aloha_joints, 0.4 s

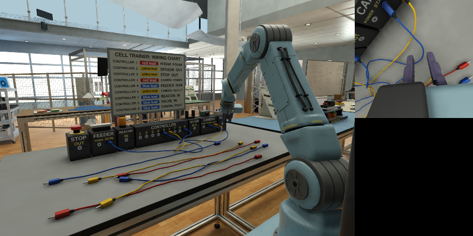R joints 24 27 -3 95 -10 38 -5, 594 -267 107, 38 -22 -90, -52 -86 -1, 25. Torso joints 457. Base. Camera -112 507 293, 81 -56 -17, -57 -82 -1
[0.411, 0.464, -0.060, 1.650, -0.173, 0.665, -0.082, 0.35, 0.457, 0.000, 0.000, 0.000]

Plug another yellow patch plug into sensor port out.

[0.209, 0.379, -0.293, 1.850, -0.261, 0.578, 0.319, 0.35, 0.457, 0.000, 0.000, 0.000]
